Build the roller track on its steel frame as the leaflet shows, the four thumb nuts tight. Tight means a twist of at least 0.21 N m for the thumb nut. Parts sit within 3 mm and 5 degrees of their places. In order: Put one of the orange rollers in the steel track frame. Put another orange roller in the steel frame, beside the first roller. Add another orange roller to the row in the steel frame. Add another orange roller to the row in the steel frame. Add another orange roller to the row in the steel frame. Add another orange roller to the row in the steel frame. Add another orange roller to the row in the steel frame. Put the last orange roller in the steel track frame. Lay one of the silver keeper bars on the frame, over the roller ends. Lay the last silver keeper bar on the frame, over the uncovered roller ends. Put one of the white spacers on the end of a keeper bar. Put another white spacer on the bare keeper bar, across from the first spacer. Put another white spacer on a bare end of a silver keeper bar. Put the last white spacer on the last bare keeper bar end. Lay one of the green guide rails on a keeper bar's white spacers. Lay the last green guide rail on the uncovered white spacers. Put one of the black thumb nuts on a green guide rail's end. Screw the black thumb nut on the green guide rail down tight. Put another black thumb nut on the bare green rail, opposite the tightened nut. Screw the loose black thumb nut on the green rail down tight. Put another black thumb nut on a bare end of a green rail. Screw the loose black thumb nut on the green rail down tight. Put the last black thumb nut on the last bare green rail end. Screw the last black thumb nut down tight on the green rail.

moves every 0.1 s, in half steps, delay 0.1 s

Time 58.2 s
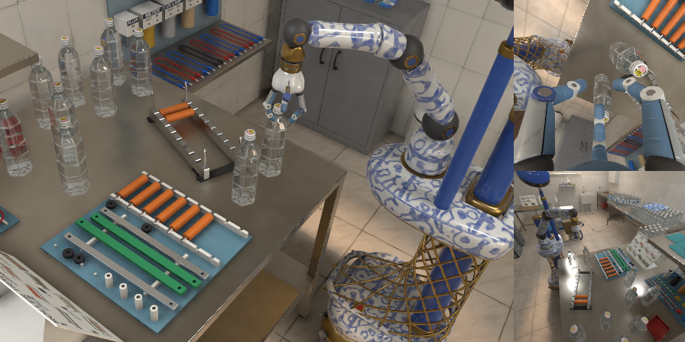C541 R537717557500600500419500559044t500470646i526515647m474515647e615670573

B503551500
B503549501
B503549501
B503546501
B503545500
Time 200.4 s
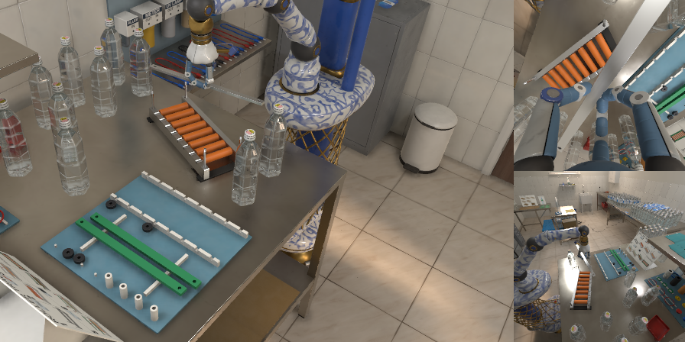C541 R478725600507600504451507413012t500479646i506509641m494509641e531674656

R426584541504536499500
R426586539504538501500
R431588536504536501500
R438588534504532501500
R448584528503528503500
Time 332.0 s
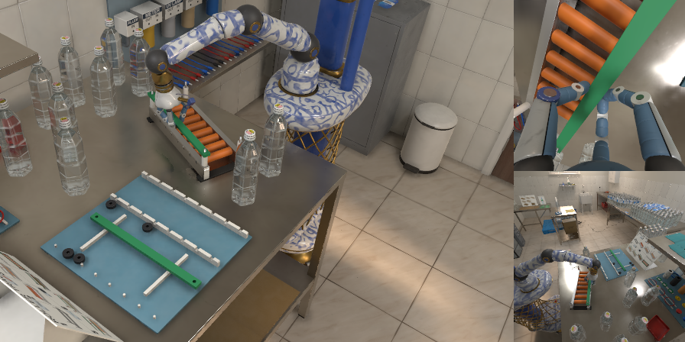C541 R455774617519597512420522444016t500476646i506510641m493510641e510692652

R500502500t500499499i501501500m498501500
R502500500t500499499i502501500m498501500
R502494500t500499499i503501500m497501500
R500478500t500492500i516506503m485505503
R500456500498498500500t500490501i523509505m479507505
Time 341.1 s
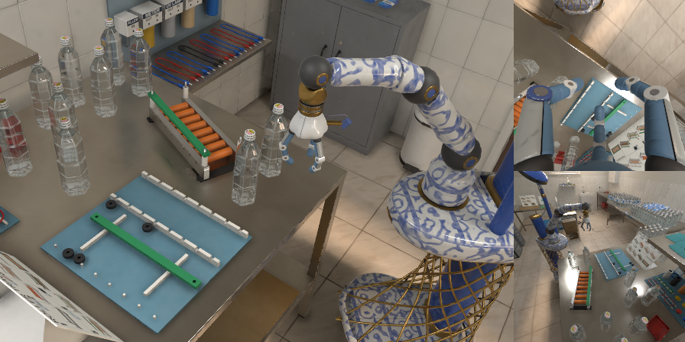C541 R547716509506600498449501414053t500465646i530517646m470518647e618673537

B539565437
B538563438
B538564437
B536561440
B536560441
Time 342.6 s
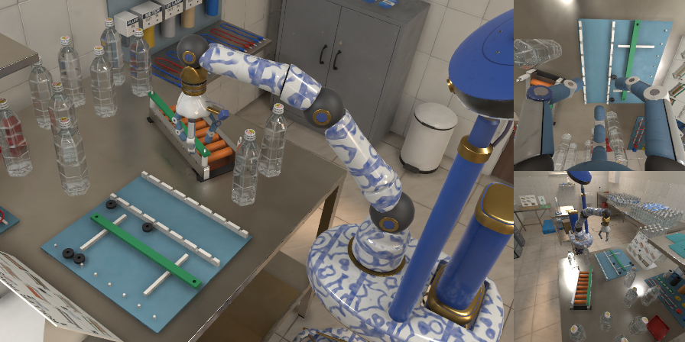C541 R479716521504600495410501457053t500465646i530517646m470518647e554673506

B509517484
B506511490
B503505495
hold
hold
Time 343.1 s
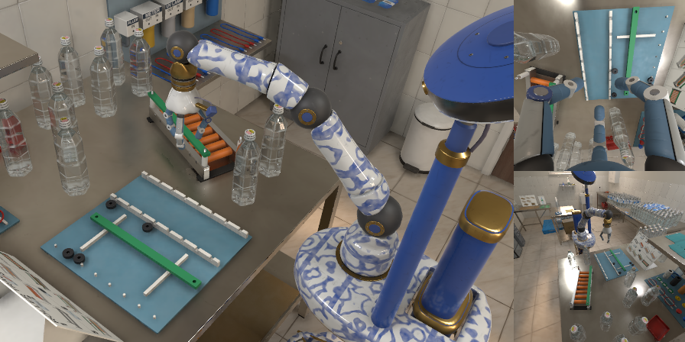C541 R473716524504600495407501462053t500465646i530517646m470518647e547673505

R490516489500498500500
R477538476500494500500
R465564460501486502500
R453584449501480502500
R446598443501476502500
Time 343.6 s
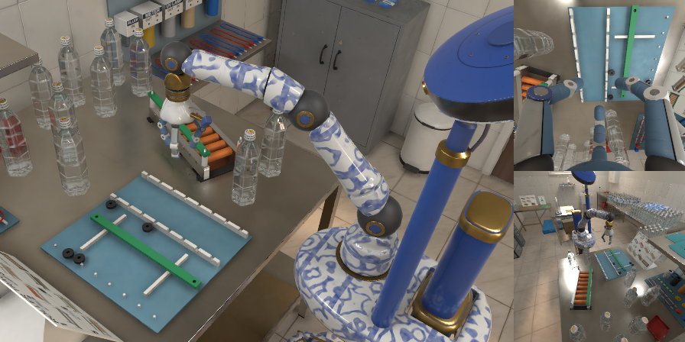C541 R468726518503600495410501456053t500465646i530517646m470518647e544675502

R444604443503472505500
R447606441503468505500
R450606444503468505500
R452614446503468505500
R457612452503470505500
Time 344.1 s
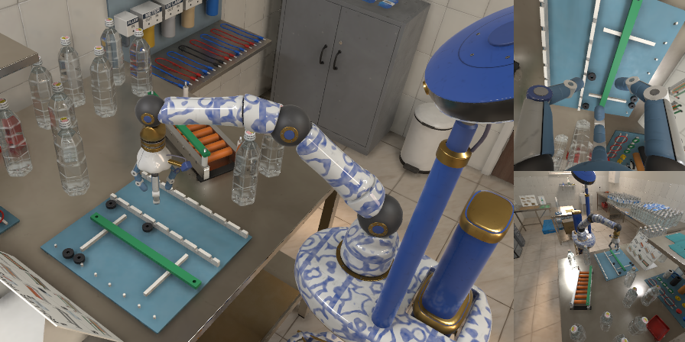C541 R455751504502600498424500435053t500465646i530517646m470518647e535684499

R461612457501472504500
R467608467501478504500
R479588478501484502500
R490558489501490502500
R499528498
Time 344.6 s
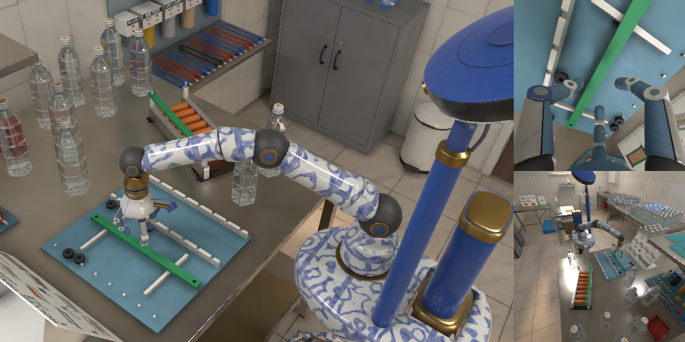C541 R446780495501600500440500420053t500465646i530517646m470518647e525698495

hold
hold
hold
hold
R500512498m501499500
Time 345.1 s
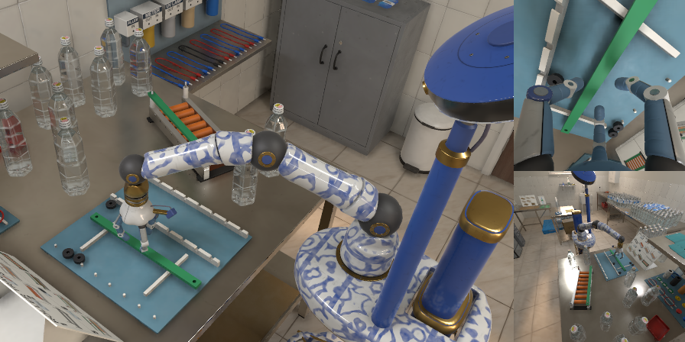C541 R446783494500600500442500419053t500465646i530517646m470518647e524699495

R501526494t500506499i492495498m509495498
R501536494t500502500i498499500m502499500
R501538496502498500500t500504499i494497498m506497498
R500534498t500500501i502501501m498501501
R500524500
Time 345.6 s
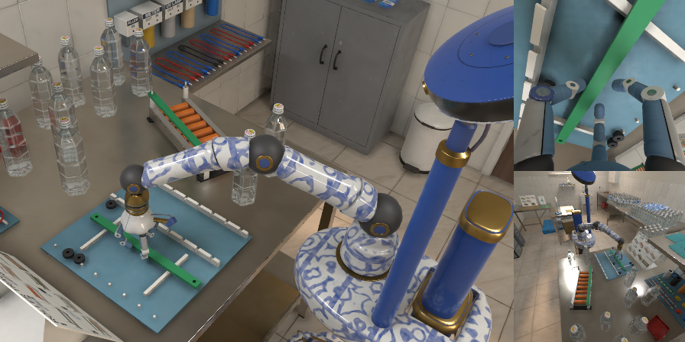C541 R446792493500600501443500418043t500469646i525515645m475514646e523702494

R502514500t500499501
hold
hold
hold
Rt500503500i498499500m503498500
Rt500509500i493496500m508495500
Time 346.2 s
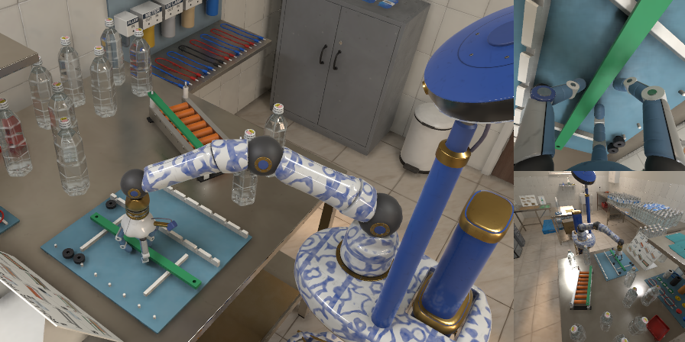C541 R446794493500600501443500418047t500468647i527516647m473516647e523702495

Rt500512500i490494500m511494500
Rt500502499i498499499m502499499
Rt500509496i489493495m512493494
Rt500518491i480487488m521486487
Rt500524488i475484484m525483483
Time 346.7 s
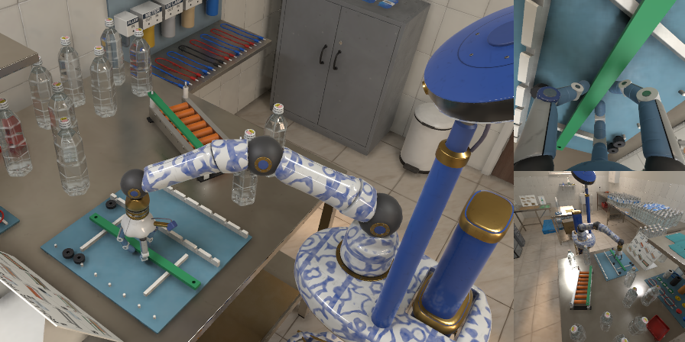C541 R446794493500600501443500418024t500476646i515511644m486511644e523702495

Ri480486487m520485486
Rt500526487i488487492m513486491
Ri491488494m509486493
Ri492487493m509485492
R500496500
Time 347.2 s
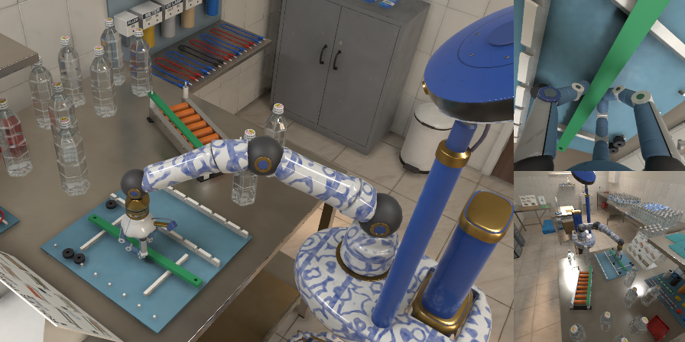C541 R446794493500600501443500418015t500476646i507509641m494510641e523702495

R500478500t500525487i492485492m509484491
R500452500500502500500
R503418497m508483491
R506390493500504498500t500526487i493485493m507483492
R510374486500508498500
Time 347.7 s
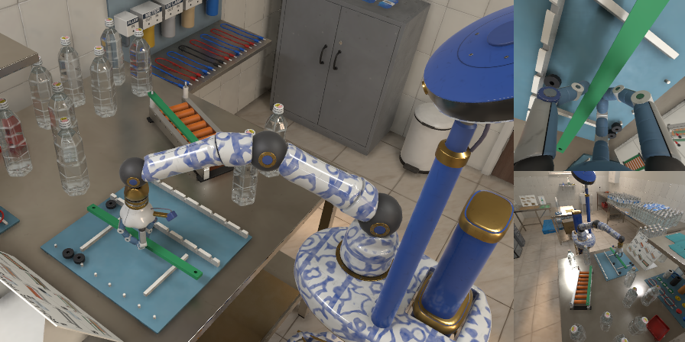C541 R446781493500600501442500419015t500476646i508509641m494509641e525698494

R514368477500510498500
R521366466501510496500i494484493m506482492
R526370455501510496500
R533378442501510496500t500527486i495484494
R540388432503510497500
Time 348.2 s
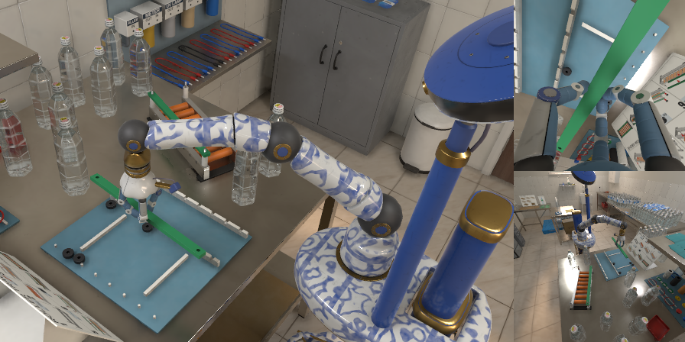C541 R451747484501600502434502424015t500475647i508508641m493508641e531687489

R547400419503510497500i496484494m505482493
R554410410501512496500
R561422400501512496500
R562436394501510496500t500528485i497484494m504482493
R562452392501508496500
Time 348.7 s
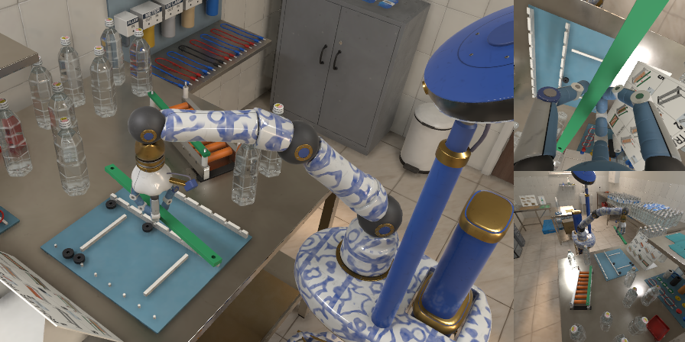C541 R465721458504600504427505432015t500475647i508508641m493508642e540677476

R561466396500506498500i498484495m503481493
R549480420500504498500
R535490445i499484495m502481494
R516498471499502498500
hold
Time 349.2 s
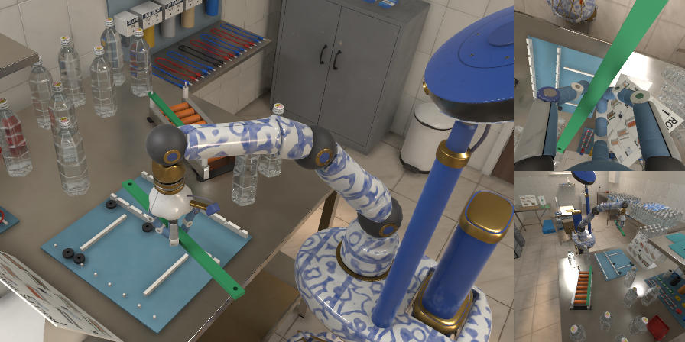C541 R476716439505600504424506435015t500475647i508508642m493508642e546673468

Ri500483495
hold
hold
B500498500
B500493500
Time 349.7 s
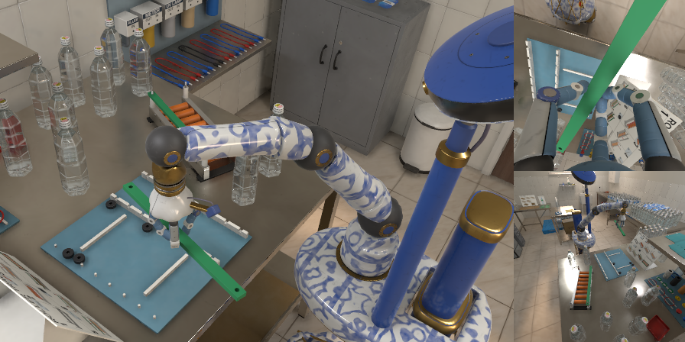C541 R476716439505600504424507435015t500475647i508507642m493508642e546673468

B500487500
R503496503 B500482499
Rt500529484i500484496m501482494 B500476499
B500471500
B500466500
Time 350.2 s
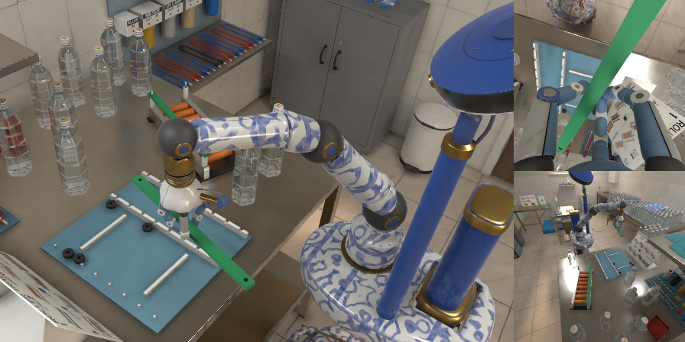C541 R482716449505600504424507435015t500475647i509507642m493508642e552673478

B500462500
B500457500
B500453499
B500449499
B500445499
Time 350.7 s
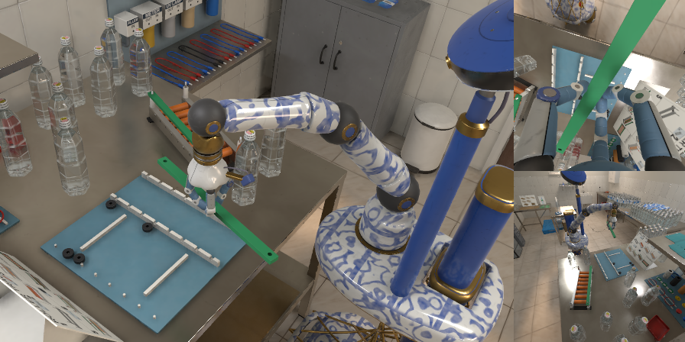C541 R494716466505600504424507435015t500475647i509507642m493508642e562673492

B500443500
B500439500
B500437499
B500435499
B500433499
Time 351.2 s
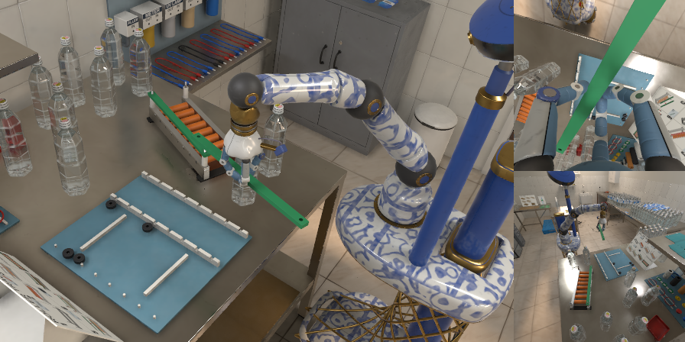C541 R514716495505600504424507436015t500475647i509507642m493508642e584673524

B500432499
B500432499
Rt500530483m500482495 B500431500
B500432500
B500433499
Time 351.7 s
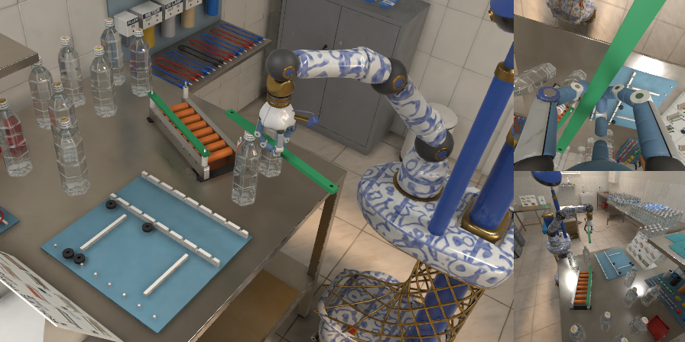C541 R533716522505600504424507436015t500475647i509508642m493508642e601673548

B500435499
B500435500
B500438499
B500439499
B500444499
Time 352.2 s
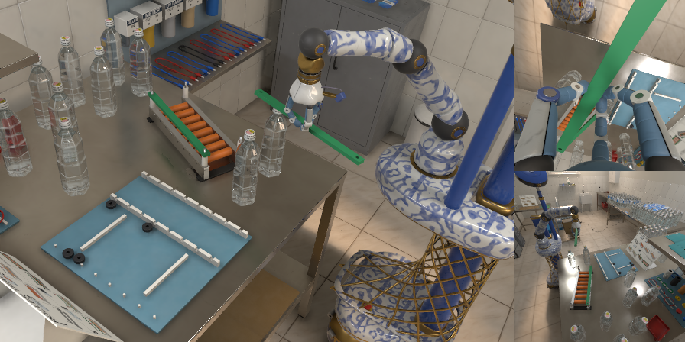C541 R553716551505600504424506436015t500475647i509508642m493508642e621673577

B501447500
B501450500
B500453500
B499458499
B500464499
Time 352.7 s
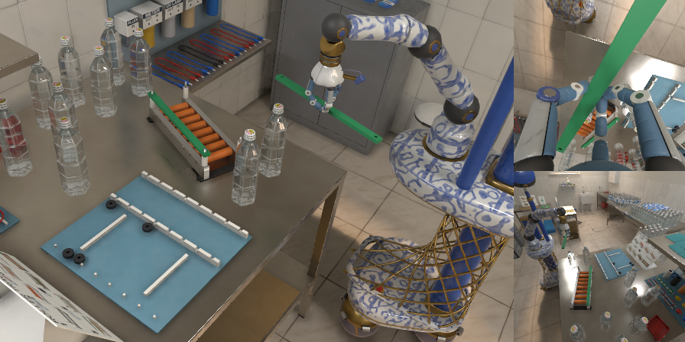C541 R569716574505600504423506436015t500475647i509508642m493508642e638673600

B500468500
B500473500
B500477500
B500483500
B500489500
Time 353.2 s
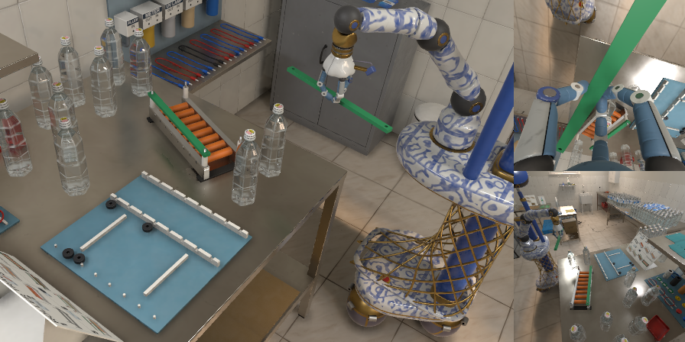C541 R578716586505600504423506436015t500475647i509508642m493508642e647673613

B500494500
B501498500
B504501500
B509501500
B513501500
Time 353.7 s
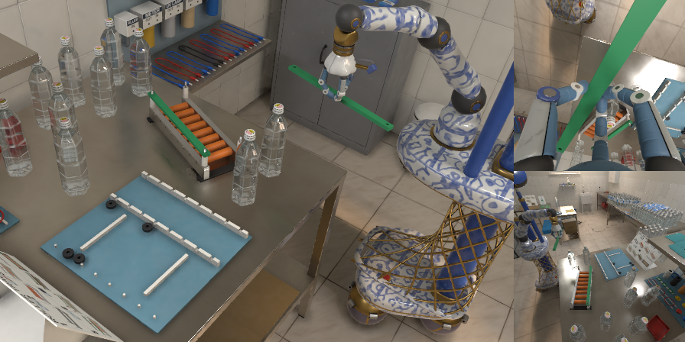C541 R577716588505600504423506436015t500475647i509508642m493508642e647673616

B517501500
B520502500
B525502500
B528502499
B532502500
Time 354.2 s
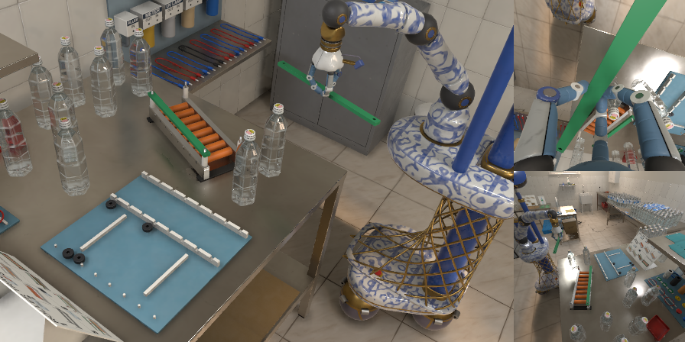C541 R567716594505600504423506436015t500475647i509508642m493508642e637673623

B534502500
B538502500
B540502500
B543503500
B544503500
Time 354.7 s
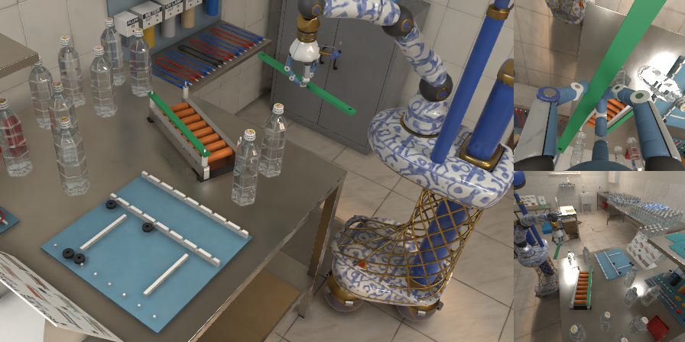C541 R552716604505600504423506436015t500475647i509508642m493508642e624673631

B546503500
B548503500
B549503500
B549503500
B548503500
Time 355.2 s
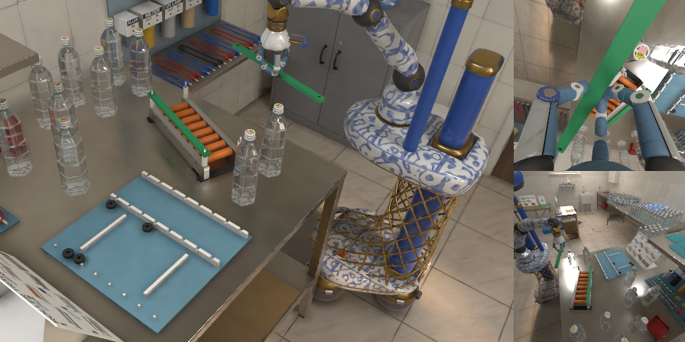C541 R528716619505600504423506436015t500475647i509508642m493508642e598673647

B548503500
B549503500
B546503500
B544503500
B544502500
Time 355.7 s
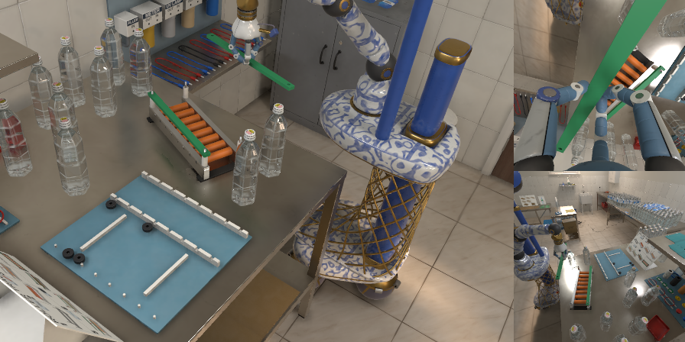C541 R509716631505600504423506436015t500475647i509508642m493508642e581673658

B541502500
B540502500
B536502500
B533502500
B530502500
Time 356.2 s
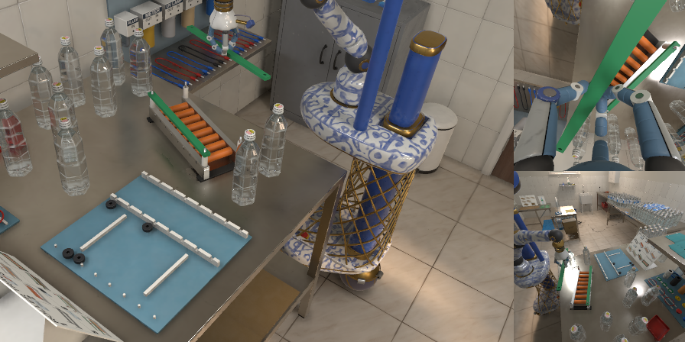C541 R491716642505600504423506436015t500475647i509508642m493508642e563673670

B526502500
B522502500
B518501499
B514501500
B510501500
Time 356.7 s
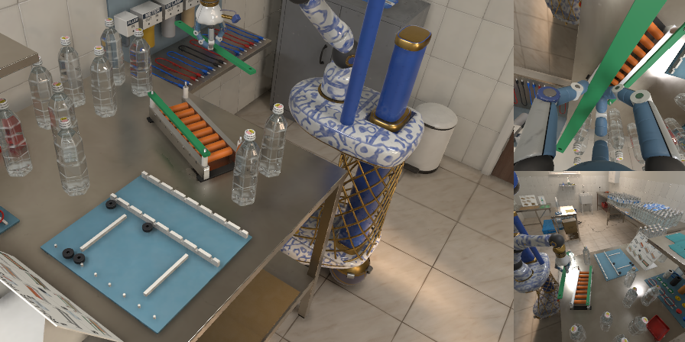C541 R481716649505600504423507436015t500475647i509508642m493508642e551673677

B506500500
hold
hold
hold
hold
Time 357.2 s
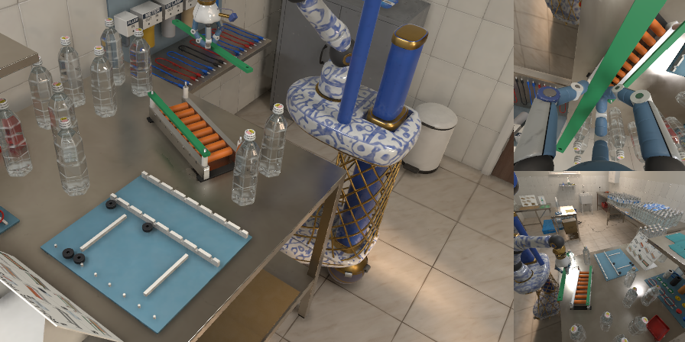C541 R479716650505600504423506436015t500475647i509508642m493508642e549673678

hold
hold
hold
R501516490
R504538476500502500500
R506566460500504498500
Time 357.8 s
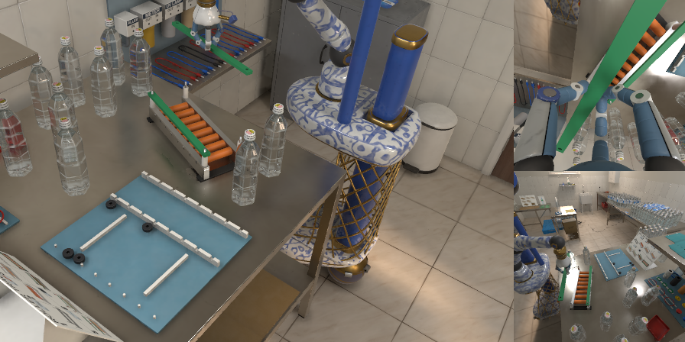C541 R479720648505600504423507437015t500475647i509508642m493508642e549673678

R506588450500506498500
R505606448502508499500
R504612453502508500500
R503612464500508500500
R503606474500506500500
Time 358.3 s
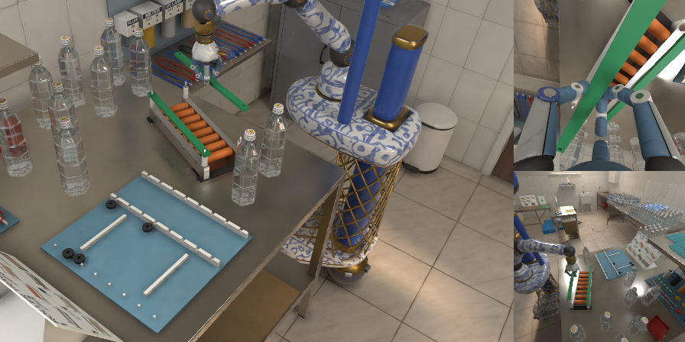C541 R480745636507600505420509441015t500475647i509508642m493508642e548676673

R502584486500504500500
R501554494
R500524500
hold
R500500500
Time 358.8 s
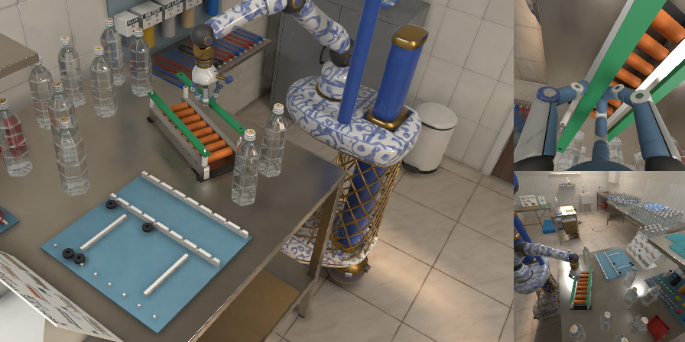C541 R481761633507600505418509443015t500475647i509508642m493508642e544680671

hold
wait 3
R504508507501504496500
R509520513502506492500
R509524515502504490500
R509520513502502492500
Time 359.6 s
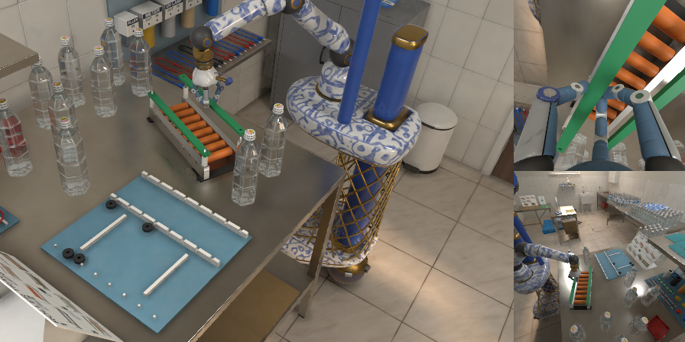C541 R482765635512599506417513446015t500475647i509508642m493508642e543681671

R506510508501502496500
hold
R500500500
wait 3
R500500498
R499502498
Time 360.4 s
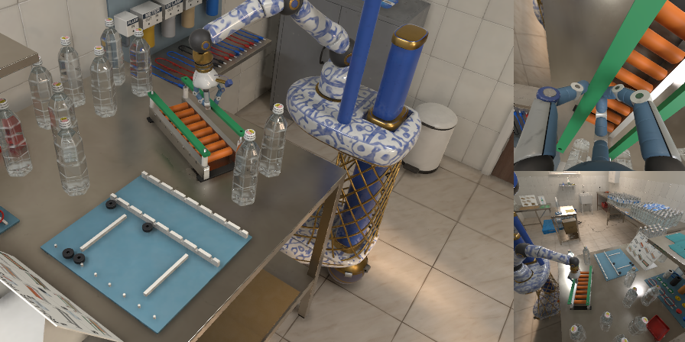C541 R483766636514599506417515447015t500475647i509508642m493508642e542681672

R499506498500498500500
R500508500
R502508500
R500506500
R498506500
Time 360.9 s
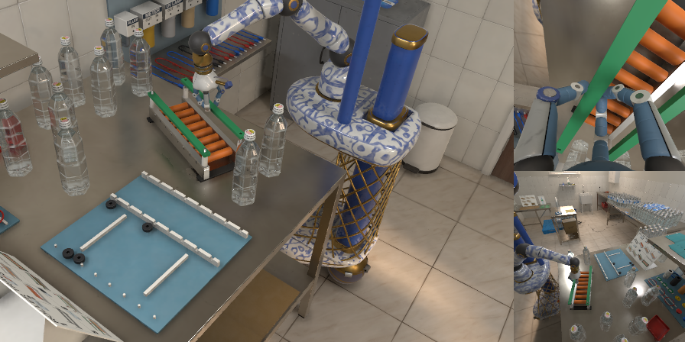C541 R483768636514599507417515446015t500475647i509508642m493508642e542682671

R498506500
R499504498
R499502498
R502502500
R504504501
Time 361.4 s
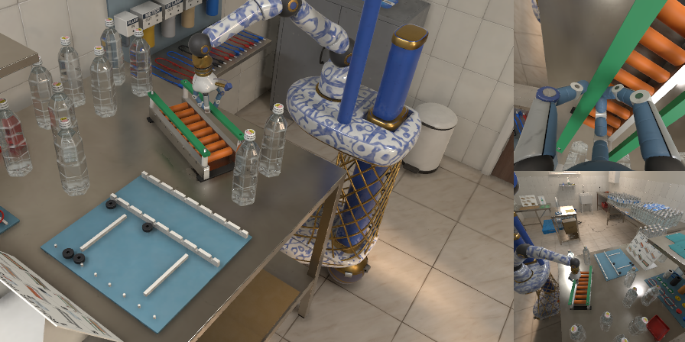C541 R483770636514599507417515446015t500474647i508507642m493507642e541683671

R504502501
R504500501
hold
R502500500
hold
hold
